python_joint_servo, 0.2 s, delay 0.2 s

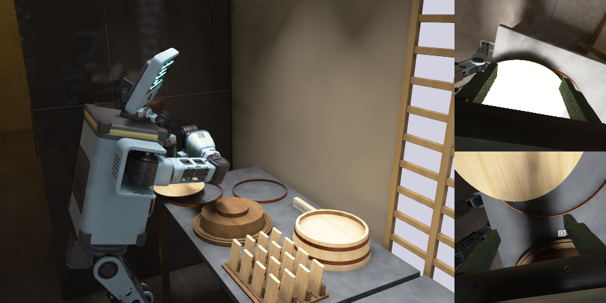R joints 88 -11 -76 87 71 -104 -2, 353 146 150, 0 2 -100, 100 9 0, 91. L joints 111 91 -98 125 -91 87 -51, 328 435 149, 0 -2 -100, 100 9 -1, 89. Torso joints 483. Base. Camera -301 -1572 884, 42 85 -32, 89 -45 -1
right.servo_j([1.544, -0.194, -1.331, 1.511, 1.244, -1.815, -0.041])
right.gripper.move(0.091)
left.servo_j([1.930, 1.584, -1.713, 2.177, -1.587, 1.519, -0.890])
left.gripper.move(0.089)
torso.move(0.483)
base.move(0.000, 0.000, 0.000)

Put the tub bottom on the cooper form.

right.servo_j([1.558, -0.176, -1.412, 1.507, 1.275, -1.729, -0.032])
left.servo_j([1.891, 1.581, -1.753, 2.170, -1.632, 1.453, -0.888])
